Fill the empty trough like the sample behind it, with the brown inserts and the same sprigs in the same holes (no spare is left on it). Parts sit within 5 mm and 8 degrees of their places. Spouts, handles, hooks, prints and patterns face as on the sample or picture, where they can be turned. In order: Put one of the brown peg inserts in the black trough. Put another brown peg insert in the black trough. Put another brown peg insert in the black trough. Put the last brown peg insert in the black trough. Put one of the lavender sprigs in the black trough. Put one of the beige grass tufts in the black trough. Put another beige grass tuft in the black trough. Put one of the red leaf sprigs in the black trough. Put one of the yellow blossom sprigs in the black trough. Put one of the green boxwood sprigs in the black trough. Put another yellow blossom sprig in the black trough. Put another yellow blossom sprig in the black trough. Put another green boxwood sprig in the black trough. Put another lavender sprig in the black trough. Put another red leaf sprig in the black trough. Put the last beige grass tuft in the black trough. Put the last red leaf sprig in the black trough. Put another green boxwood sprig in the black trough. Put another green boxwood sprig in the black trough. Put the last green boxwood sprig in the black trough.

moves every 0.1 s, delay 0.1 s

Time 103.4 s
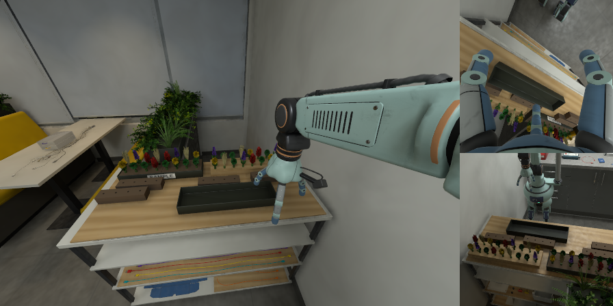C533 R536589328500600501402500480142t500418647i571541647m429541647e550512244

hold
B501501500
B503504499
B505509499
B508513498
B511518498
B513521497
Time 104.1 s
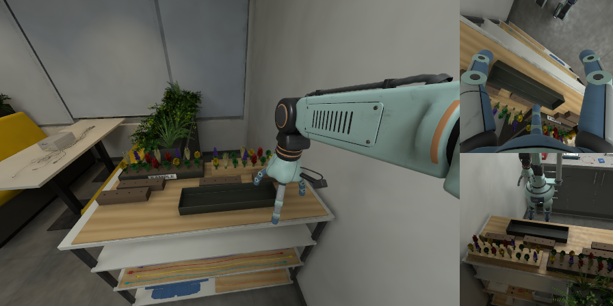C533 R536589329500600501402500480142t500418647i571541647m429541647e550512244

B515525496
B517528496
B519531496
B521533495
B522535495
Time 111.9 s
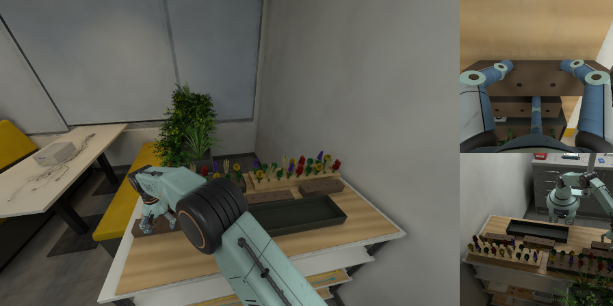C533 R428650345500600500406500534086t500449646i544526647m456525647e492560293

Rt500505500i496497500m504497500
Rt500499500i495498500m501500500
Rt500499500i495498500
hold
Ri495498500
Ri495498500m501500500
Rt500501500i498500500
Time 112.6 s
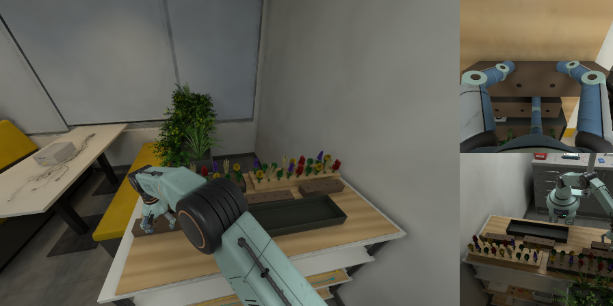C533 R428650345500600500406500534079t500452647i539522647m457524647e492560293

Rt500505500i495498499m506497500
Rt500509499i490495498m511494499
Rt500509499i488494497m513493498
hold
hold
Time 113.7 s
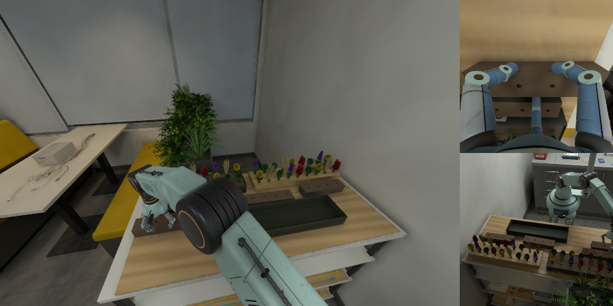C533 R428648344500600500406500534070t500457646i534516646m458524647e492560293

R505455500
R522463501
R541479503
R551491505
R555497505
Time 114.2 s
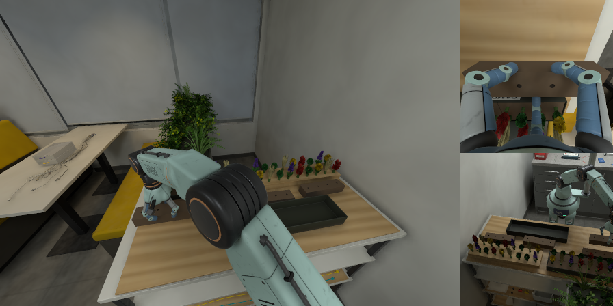C533 R437631345500600500406500534070t500457646i534516646m458524647e501547290

R555499504
R555499504
R556499505
R555500505
R555500504
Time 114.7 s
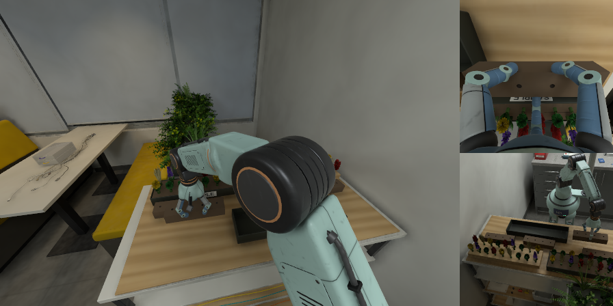C533 R467630348499600500406499534070t500457646i534516646m458524647e519533286

R556499504
R555499504
R555500505
R555500505
R555499504
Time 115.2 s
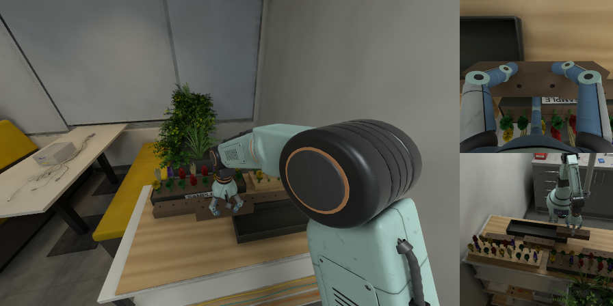C533 R497630351499600500406499534070t500457646i534516646m458524647e533526282

R555499504500499500500i491500498
R554500504
R549501504
R542503504i492500499
R528506503
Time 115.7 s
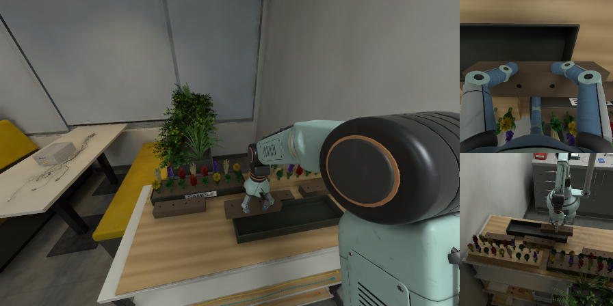C533 R527630353499600500406499533070t500457646i534516646m458524647e543523280

R515508501
R505505500m513493498
R501502500500500499500
hold
hold
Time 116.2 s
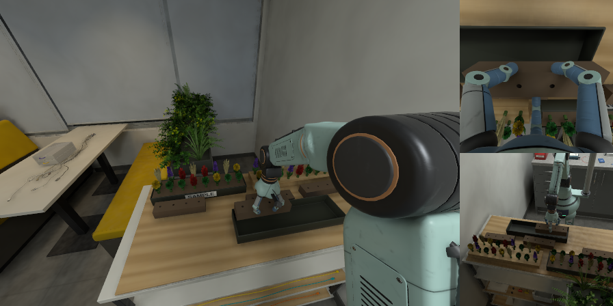C533 R535633354500600500406500533070t500457646i534516646m458524647e545523281

hold
R500503499500501500500
R501506499i491501498
R501507499
R500506500
R497504502i493499499
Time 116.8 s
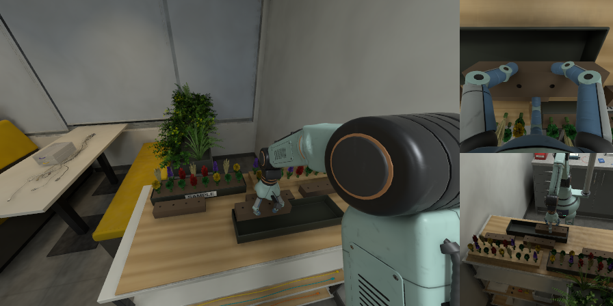C533 R536635354500600500406500534070t500458646i534516646m458524647e545524282

R494502505
R496501504
R499502501
R500504500
R500506500
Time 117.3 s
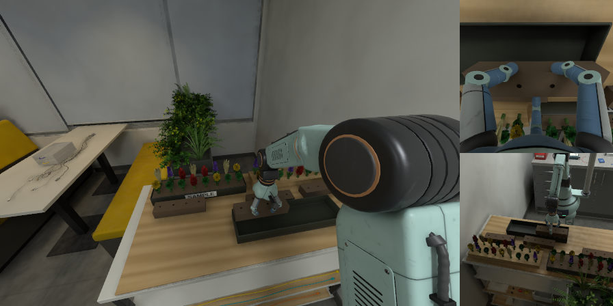C533 R534637355500600500406500533070t500458646i534516646m458524647e544525284

hold
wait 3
Ri492500498
hold
hold
R501505497505500500500i492500499
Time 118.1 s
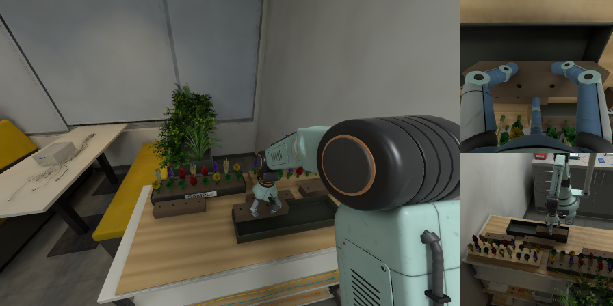C533 R534638355500600500406500534069t500458646i534516645m458524647e544525285

R501512494510500501500
R502515492512500502500
R502515492513500503500
R502514493512500503500
R502511494510500502500t500503499i494500499m509494499
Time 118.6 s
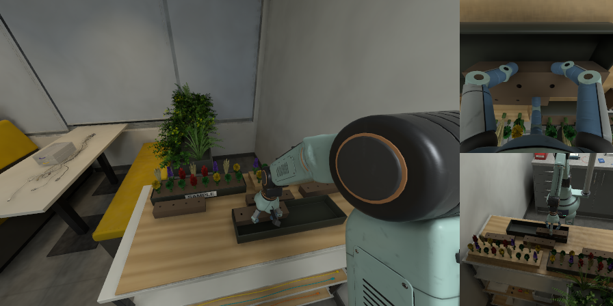C533 R535645352497598519406490533069t500458646i534516646m458524647e545523280

R501507497506500501500t500501500i498500500m503498500
R500502499t500499500i501501500m499501500
Rt500497500i503502500m498502500
Rt500495500i505503500m496502500
Rt500490500i512509500m493504499
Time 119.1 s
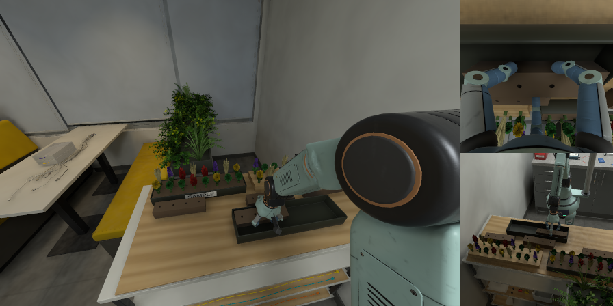C533 R535648352495596526406487532074t500456646i536517646m455526647e545522278

Rt500492500i510508500m493504499
Ri506507501m497502500
Rm503499500
Rm505497500
hold
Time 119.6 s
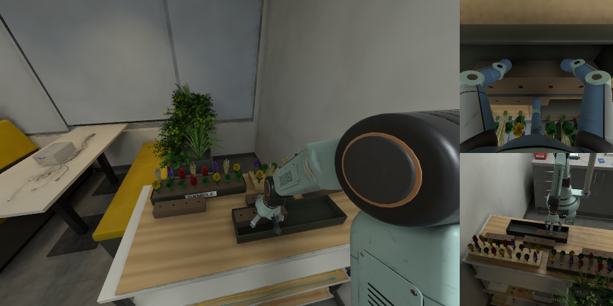C533 R535648352495596526406487532092t500447646i546526647m451528646e545522278

hold
R499500503501500500500
R499500505
R499499506502500500500
R499499506
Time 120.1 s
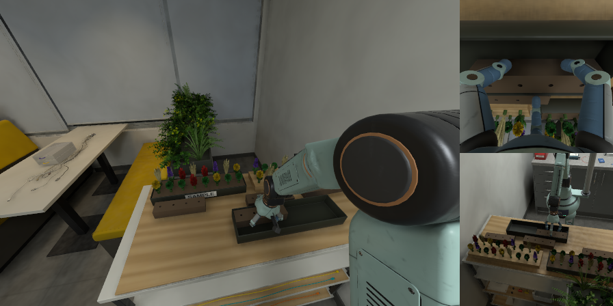C533 R535647353495596527406486532090t500447646i546526647m454526646e545522279

R499499506502500501500
R499500505
R499500503
hold
hold
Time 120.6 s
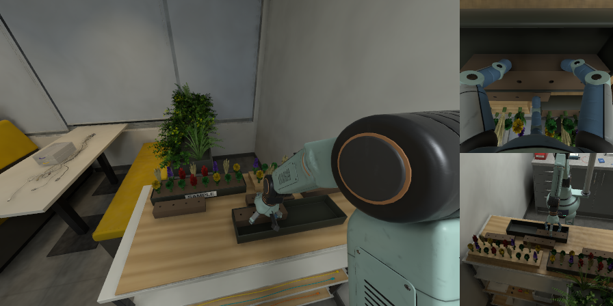C533 R534647355494595530406485531090t500447646i546526647m454526646e545522279

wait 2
R500490500i500500499
R498480500
R485474501499500500500
R469475504497500499500
R456486506496500499500
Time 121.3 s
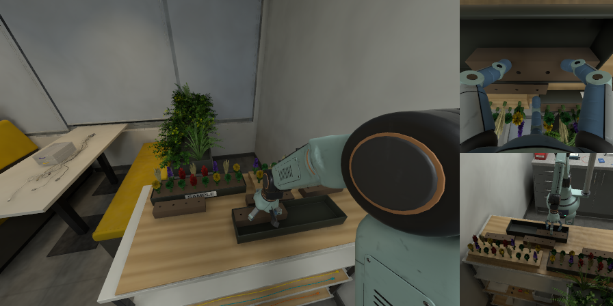C533 R531640356494595529406485531090t500446646i546526646m454526646e545520275

R448497507495500499500
R445501507495500499500
R444501507495500500500
R444501507495500500500
R445501507495500500500
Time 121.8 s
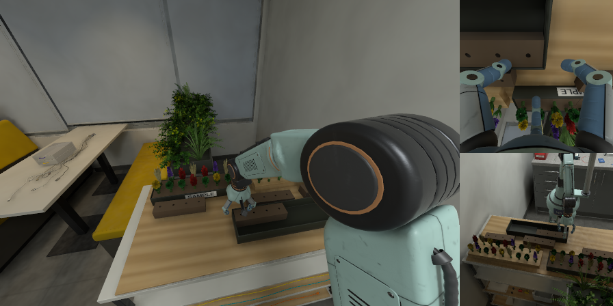C533 R504636359497598521406490533090t500446646i546526646m454526646e535525281

R445501507495499500500
R445502507495499500500
R444502507495500499500
R444501507495500499500
R444501507495500500500
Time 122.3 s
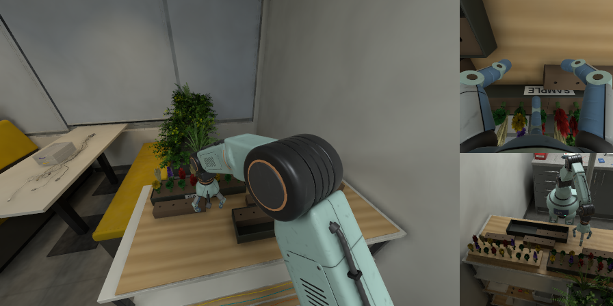C533 R473637362499599511406495533090t500446646i546526646m454526646e519537292

R445502507495500500500
R450502507496500500500
R457501506497500500500
R469500504498500501500
R480500503498500501500
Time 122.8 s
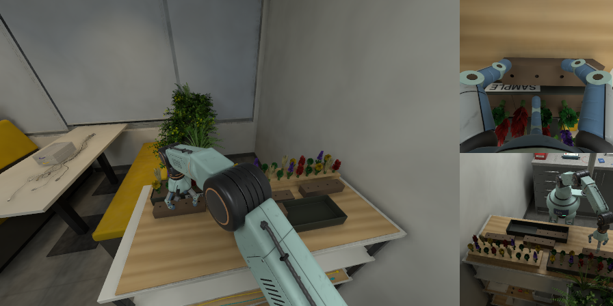C533 R446638365501600502406500534090t500446646i546526646m454526646e502558300

R491500502
R497500501
hold
hold
hold
R500506500t500496500i503502500m497502500
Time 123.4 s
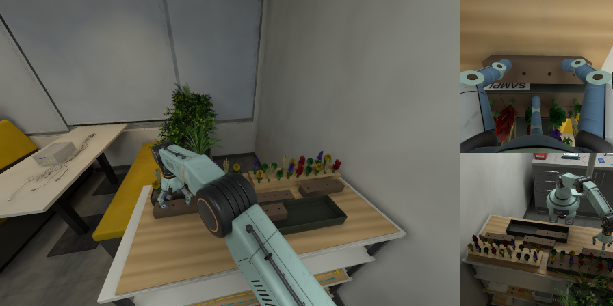C533 R440638365500600500406500534090t500446646i546526646m454526646e498565302

R499512500500501500500
R499515500
R499515500500501500500
R499515500
R499514500
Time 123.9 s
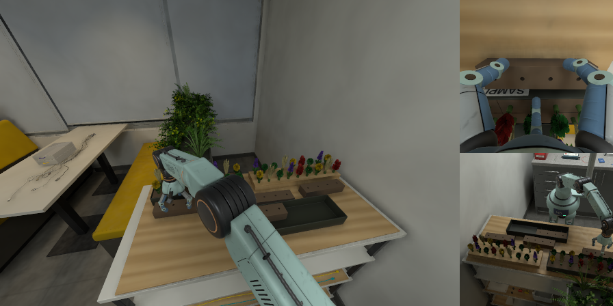C533 R440644365500600500406500535097t500443646i549528646m451528646e498566302

R500513500
R500510500
R500506500
Ri501501501m497502501
hold
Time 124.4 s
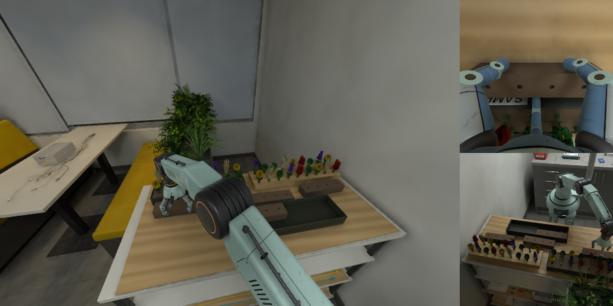C533 R440650365500600500406500535096t500443646i549528646m453527646e497568303

hold
hold
Rm498501500
Rt500506501i496498500m502499500
Rt500506500m503498499
Rt500504500
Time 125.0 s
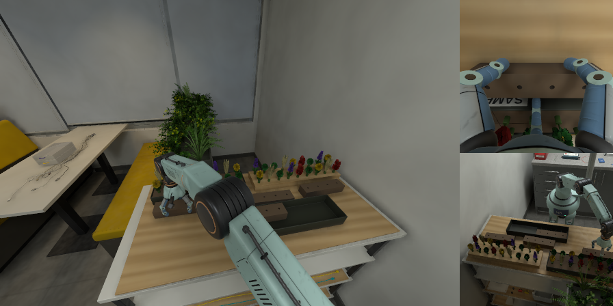C533 R440650365500600500406500535097t500444646i549529647m451528647e497568303

Ri496498500m503498500
Rt500502500i496498500m504498500
Rt500504500i496497500m504498500
Rt500505500i496497500m499500500
Rt500505500i496497500m499501500
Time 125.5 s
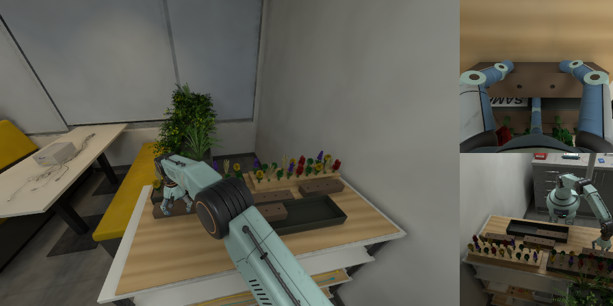C533 R440650365500600500406500535084t500451646i543525647m456526647e497568303

Rt500505500i496498500
Rt500505500i496498500
Rt500505500i495497500
Rt500505500
Rt500499500i495497500
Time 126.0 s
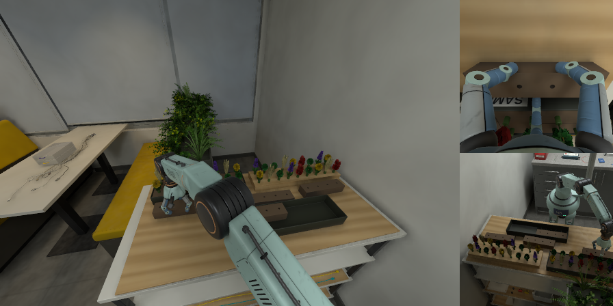C533 R440650365500600500406500535075t500458647i537521647m454527647e497568303

Ri495497500
Ri495497500
Rt500499500i495497500
Ri494498499
Rt500502500i497499499m502498500
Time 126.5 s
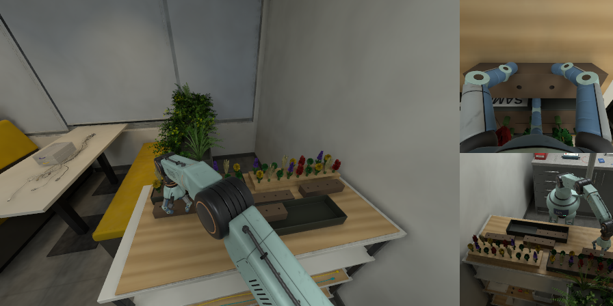C533 R440650365500600500406500535073t500457646i532517647m454527647e497568303

Rt500505500i493497498m507496500
Rt500509499i490495497m512493499
Rt500508498i489495496m513493498
Rm512494499
hold
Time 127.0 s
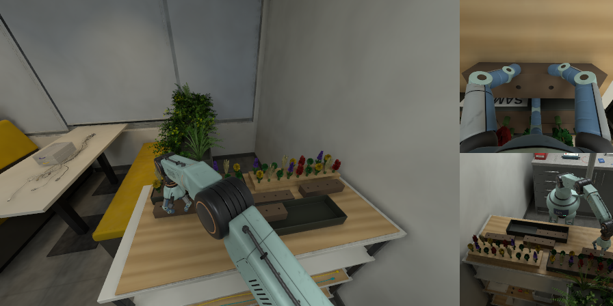C533 R440650365500600500406500535064t500463646i528513645m455525646e497568303

hold
R500490500
R500479500
R500465500
R504457499
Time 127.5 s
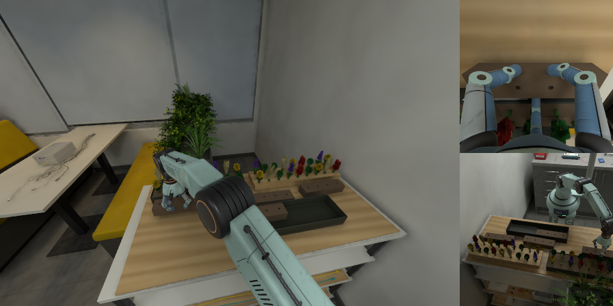C533 R440644365500600500406500535063t500464645i528512645m455525647e497567302

R518463495
R535476491
R546488488
R551496487
R551499486
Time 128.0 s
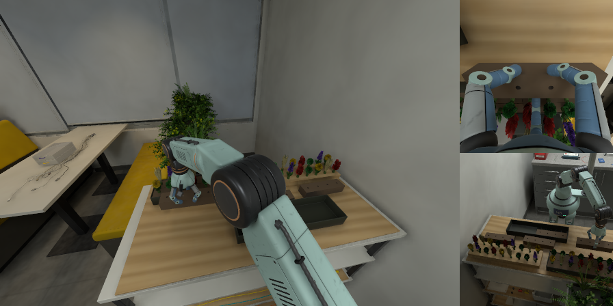C533 R456630361500600500406500535063t500464645i528512645m455525647e508549297

R551499486
R552500486i492500499
R552500486
R551499487500499499500
R551499487i491500498
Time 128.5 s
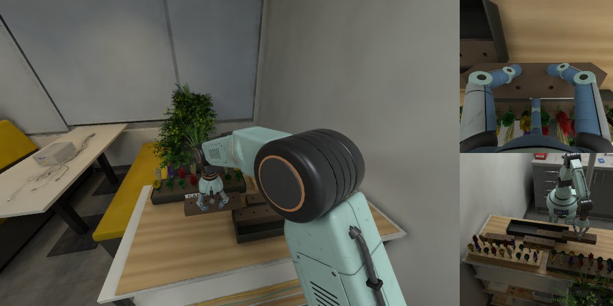C533 R484630354499600500406499535063t500464645i528512645m455525647e525532288

R552500487
R551500487
R551499486
R551499486
R551500487m513494499
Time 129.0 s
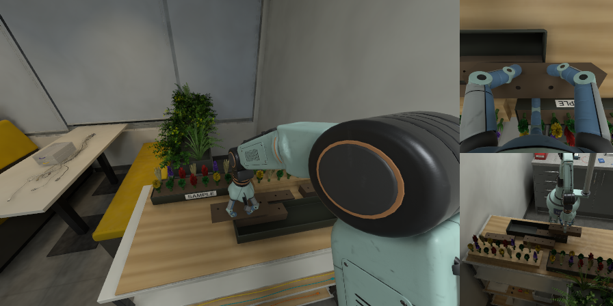C533 R512630347500600500406500534063t500464645i528512645m454525647e538523278

R550500487
R545501488500499500500
R537503490
R525506494
R513508497
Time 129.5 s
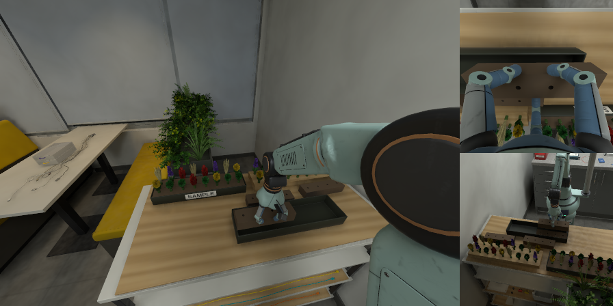C533 R536631341499600501406499533063t500464645i528512645m455525647e546518270

R504505499
R501501500
R500500500500500499500t500502500
hold
hold
